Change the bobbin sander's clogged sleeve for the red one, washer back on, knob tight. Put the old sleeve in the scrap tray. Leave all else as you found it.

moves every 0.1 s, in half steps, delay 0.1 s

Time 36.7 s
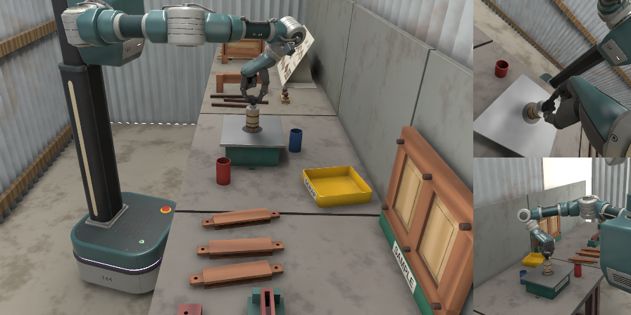C529 R514611545499600500400499494013t515527624i515565625m507545563r490543556l478542551e467552516

Rt501508498i502492497r500501499
R498492501t501510498i502489497e502492506
R498478501t501512497i502488497e500478507
R497464502499508498500i502487497e497470502
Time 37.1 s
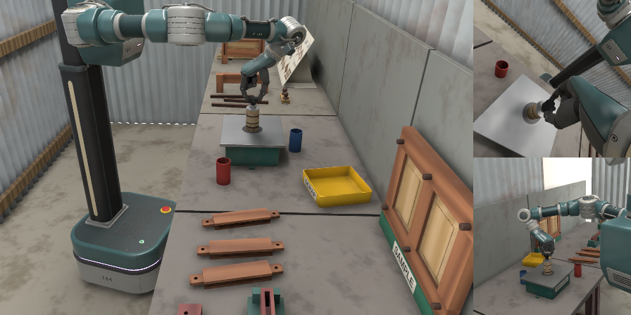C529 R514610545499600500400499495012t514528624i515565625m507545563r490543556l478542551e467550517

R495458504499522498500t502514497i502485496e494474495
R492470509500534500500i501493498e494490489
R487480515501540502500t500506499i500496499e490496480
R483490518500536500500t499493503i498507504m499499512r500497510l501497509
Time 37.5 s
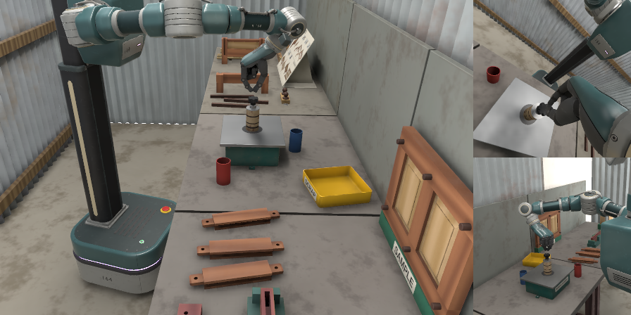C529 R513604546499600500401499515000t516540621i517553622m507545563r490543556l478542551e466546514

Rt499496503i499506504
R495498506t499498503i499503503
Rt500503501i500496501r500500503
R500500503500500500500t500505500i501494500
